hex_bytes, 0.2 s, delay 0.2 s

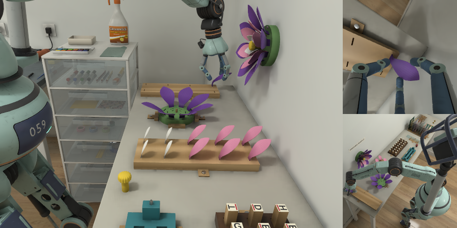R 192 301 964, 22 98 -1, 98 -22 0, 51, tips 0 -33 146, 30 17 147, -29 16 146. Base. Camera 365, 1 44 90, 100 -3 0

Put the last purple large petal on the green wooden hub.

7F28416A580180A7C8A7C800800800800800800800800800800800800
